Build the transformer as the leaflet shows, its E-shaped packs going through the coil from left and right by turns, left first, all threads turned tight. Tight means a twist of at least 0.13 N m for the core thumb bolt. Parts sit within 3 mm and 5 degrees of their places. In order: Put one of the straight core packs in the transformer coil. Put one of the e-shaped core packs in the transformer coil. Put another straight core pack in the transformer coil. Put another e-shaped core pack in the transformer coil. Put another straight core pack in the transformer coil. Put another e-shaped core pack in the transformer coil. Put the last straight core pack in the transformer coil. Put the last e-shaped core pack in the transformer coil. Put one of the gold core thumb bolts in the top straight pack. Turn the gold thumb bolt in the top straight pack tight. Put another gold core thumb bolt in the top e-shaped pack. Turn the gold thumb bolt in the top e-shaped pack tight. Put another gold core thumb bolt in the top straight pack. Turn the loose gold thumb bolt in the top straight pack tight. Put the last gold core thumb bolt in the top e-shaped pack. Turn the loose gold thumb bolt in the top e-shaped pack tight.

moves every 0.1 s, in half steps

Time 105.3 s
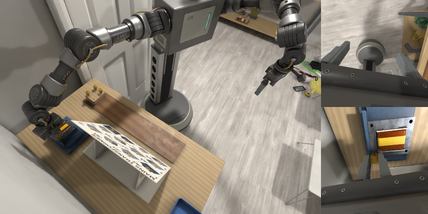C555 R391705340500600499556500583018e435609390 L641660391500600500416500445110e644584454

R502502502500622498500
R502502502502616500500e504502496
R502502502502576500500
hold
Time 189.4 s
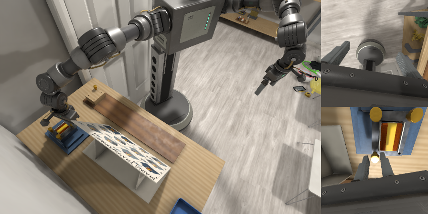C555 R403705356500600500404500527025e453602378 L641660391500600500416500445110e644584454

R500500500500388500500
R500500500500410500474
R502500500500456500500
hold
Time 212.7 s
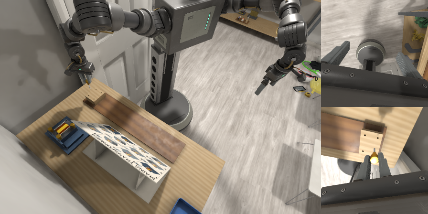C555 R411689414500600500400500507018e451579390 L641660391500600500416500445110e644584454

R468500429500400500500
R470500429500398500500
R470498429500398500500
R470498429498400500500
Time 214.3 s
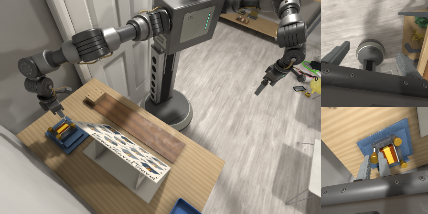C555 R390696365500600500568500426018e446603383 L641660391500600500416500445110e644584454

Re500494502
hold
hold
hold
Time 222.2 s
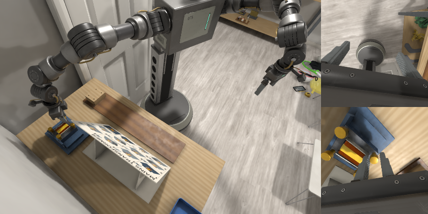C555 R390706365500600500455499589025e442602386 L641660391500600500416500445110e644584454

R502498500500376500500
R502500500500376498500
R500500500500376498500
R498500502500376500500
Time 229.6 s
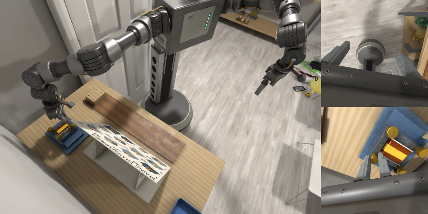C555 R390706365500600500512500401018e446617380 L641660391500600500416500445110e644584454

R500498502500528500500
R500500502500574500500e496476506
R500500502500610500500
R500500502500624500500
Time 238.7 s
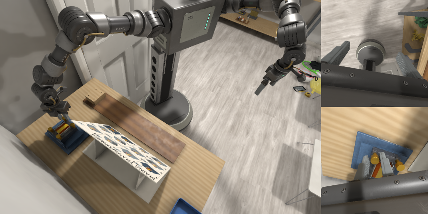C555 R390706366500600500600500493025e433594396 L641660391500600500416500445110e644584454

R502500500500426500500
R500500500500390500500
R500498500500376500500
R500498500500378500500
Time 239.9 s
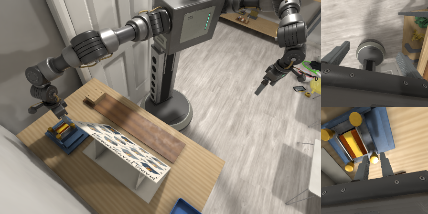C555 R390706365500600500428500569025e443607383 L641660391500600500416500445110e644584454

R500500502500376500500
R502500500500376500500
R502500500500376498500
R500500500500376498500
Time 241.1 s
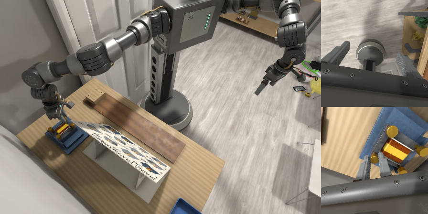C555 R390706365500600500511500401019e446617380 L641660391500600500416500445110e644584454

hold
hold
hold
R500500502500526500500
R500500502500574500500
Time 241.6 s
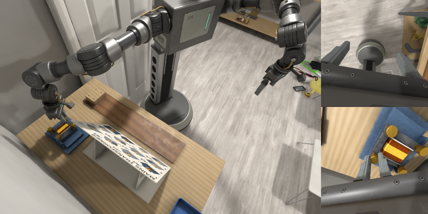C555 R390706365500600500505500400018e446616380 L641660391500600500416500445110e644584454

R500500502500610500500
R500500502500624500500
R500500502500624500500
R500500502500626500500
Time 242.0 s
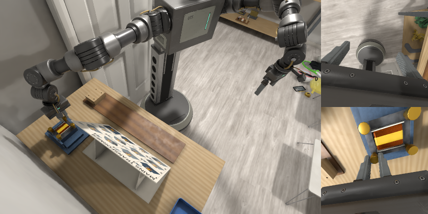C555 R390706365500600500438500421018e445611381 L641660391500600500416500445110e644584454

R500500502498624500500e487462518
R500500502498622500500
R500500502498624500500
R500500502500624500500
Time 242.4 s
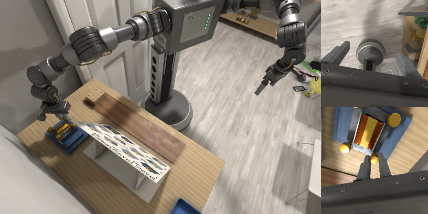C555 R390706365500600500400500510018e442604385 L641660391500600500416500445110e644584454

R500500502500624500500
R500500502500626500500
R500500502500626500500
R500500502500624500500
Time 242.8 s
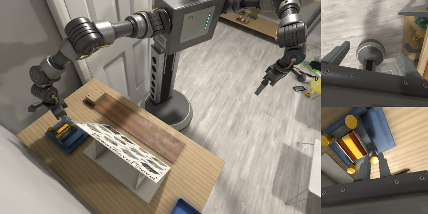C555 R390706365500600500445500583018e439599389 L641660391500600500416500445110e644584454

R500500502500624500500
R500500502500624500500
R500500502500622500500
R500500502500626500500
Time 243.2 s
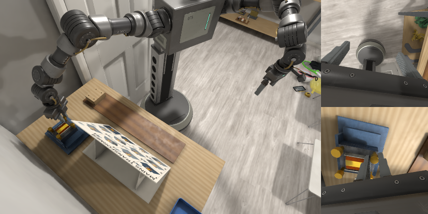C555 R390706365500600500519500598018e435595394 L641660391500600500416500445110e644584454

R500500502500622500500e487492516
R500500502500624500500e498498504
R500500502500626500500e500500500
R500500502500624500500
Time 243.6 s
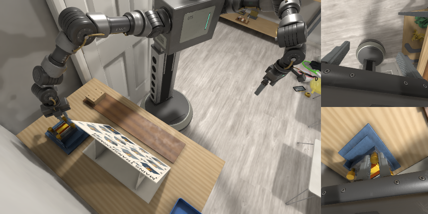C555 R390706365500600500593500537018e434595396 L641660391500600500416500445110e644584454

R500500502500598500500e492498510
R500500502500552500500
hold
R500500500
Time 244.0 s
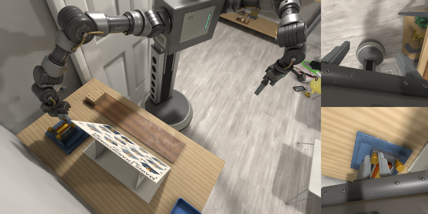C555 R390706366500600500600500494018e432594397 L641660391500600500416500445110e644584454

hold
R500500500500500500512
hold
hold
hold
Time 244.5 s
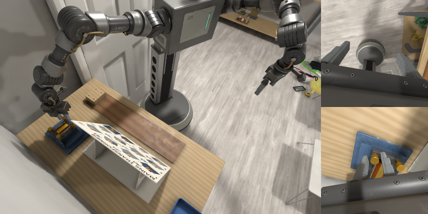C555 R390706366500600500600500494030e432594397 L641660391500600500416500445110e644584454

R500494500
R500476500
R502454500
R504430504
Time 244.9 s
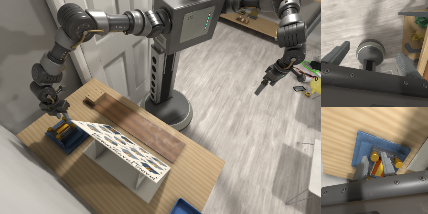C555 R390702365500600500600500494030e433591398 L641660391500600500416500445110e644584454

R510414510500500502514e536434505
R527410527e552424500
R543416540500500500520e562420502
R543436540e550434508
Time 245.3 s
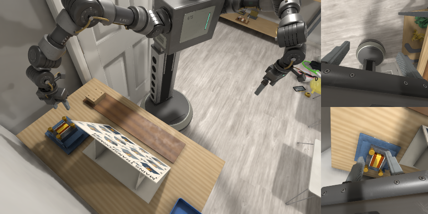C555 R394686369499600500600501494049e443576399 L641660391500600500416500445110e644584454

R531458529e534456509
R515478517
hold
hold
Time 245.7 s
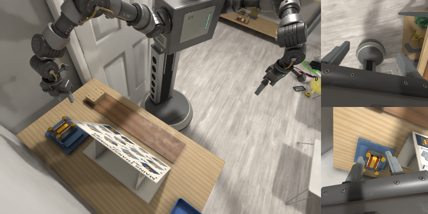C555 R399678374500600500600500494050e448570400 L641660391500600500416500445110e644584454

hold
hold
hold
hold
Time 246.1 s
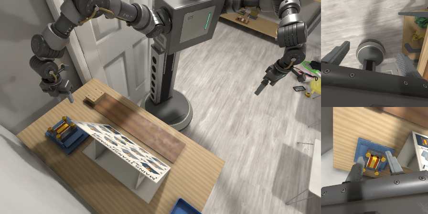C555 R399678374500600500600500494050e448570400 L641660391500600500416500445110e644584454

R502500500
hold
hold
hold
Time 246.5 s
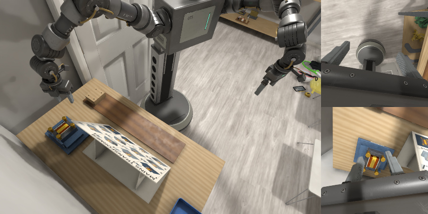C555 R399678374500600500600500494050e448570400 L641660391500600500416500445110e644584454

hold
hold
hold
hold
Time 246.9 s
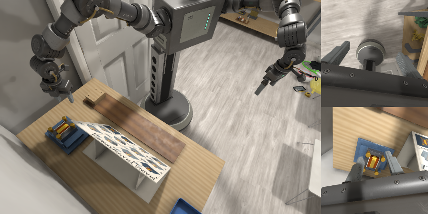C555 R399678374500600500600500494050e448570400 L641660391500600500416500445110e644584454

hold
hold
hold
hold
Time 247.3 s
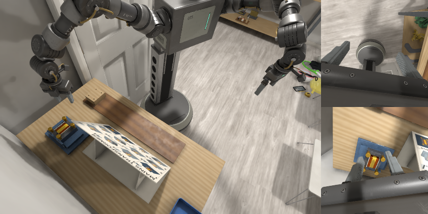C555 R399678374500600500600500494050e448570400 L641660391500600500416500445110e644584454

done
